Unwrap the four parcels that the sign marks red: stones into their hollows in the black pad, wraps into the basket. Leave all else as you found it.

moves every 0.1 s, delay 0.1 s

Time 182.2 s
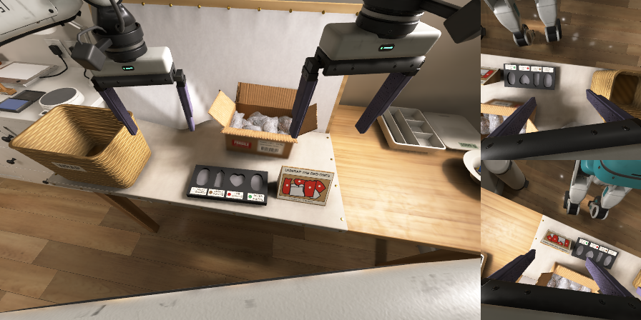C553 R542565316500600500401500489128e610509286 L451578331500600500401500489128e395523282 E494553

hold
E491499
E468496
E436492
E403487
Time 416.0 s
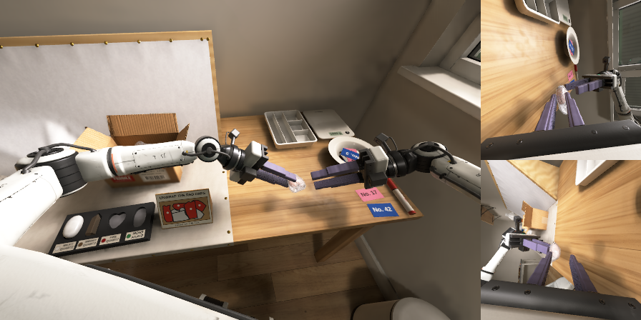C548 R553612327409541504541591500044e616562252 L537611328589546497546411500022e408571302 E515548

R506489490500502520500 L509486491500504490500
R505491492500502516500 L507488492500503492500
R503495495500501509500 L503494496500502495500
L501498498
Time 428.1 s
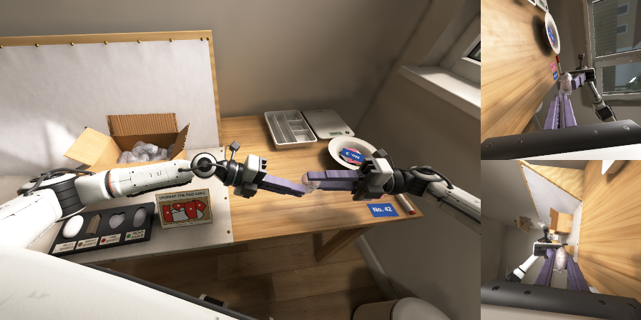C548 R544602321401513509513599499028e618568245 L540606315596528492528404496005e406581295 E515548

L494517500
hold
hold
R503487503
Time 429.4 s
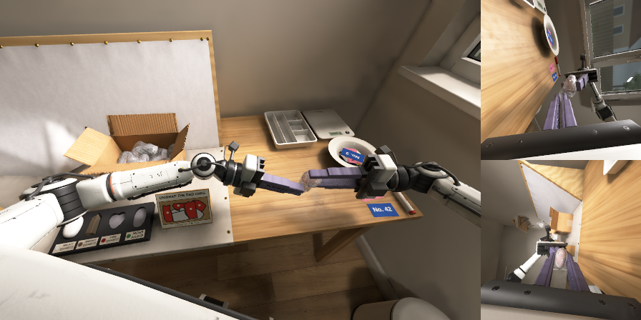C548 R544599321402515508515599498029e619567244 L540606317596526492525403495005e406583294 E515548

R503480503501500506500
hold
R502481503
hold
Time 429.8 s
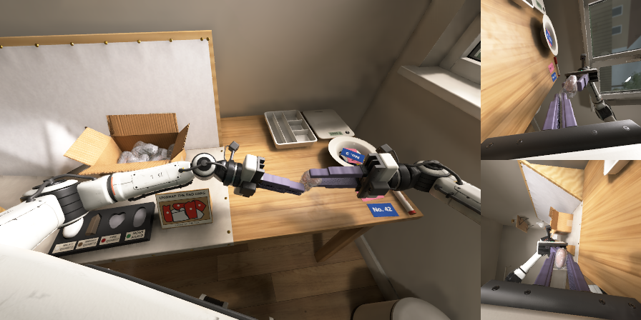C548 R544599321402516508516599498029e620566244 L540606317596525492525403495005e406583293 E515548

hold
R503485503 L493520500
R503490503 L493517499
R502495503 L494514499
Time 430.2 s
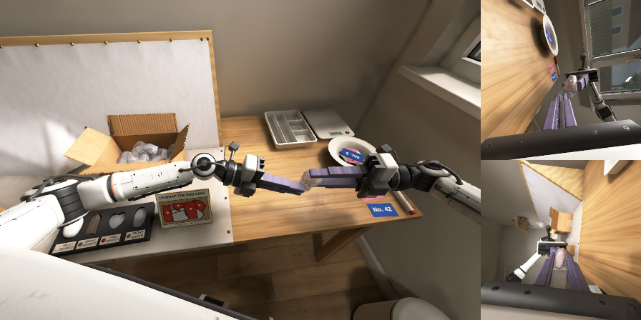C548 R544599321402516508516599498029e620566244 L540606317596525492525403495005e406583293 E515548

R503500503 L496510499
R503504502 L497505498
R503507502 L498500497
R502509501 L499498498
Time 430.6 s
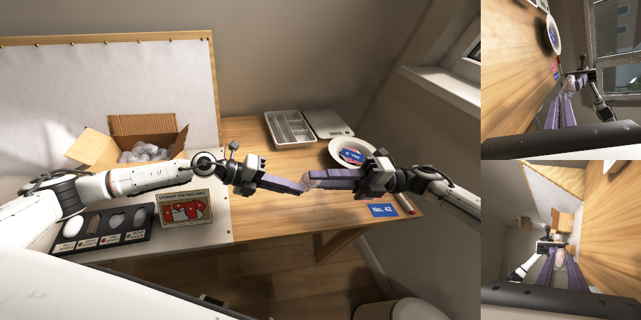C548 R544601321401512508512599499028e618569245 L540606317595529492529404497005e406580295 E515548

R502510501500501500514 L500496499
R502508501 L500496499
R501505500
R501503500
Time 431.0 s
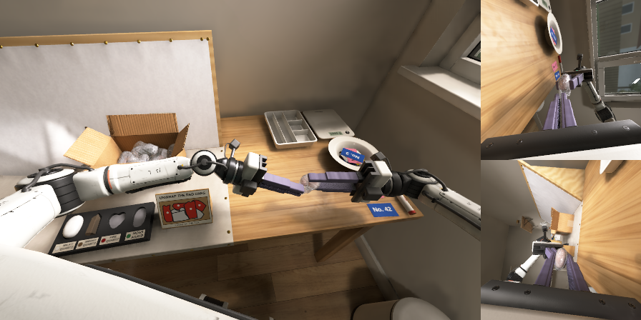C548 R545604322401510508510600499028e616571246 L540606316595531491531405497005e405578297 E515548

hold
hold
R501500500
R509501499
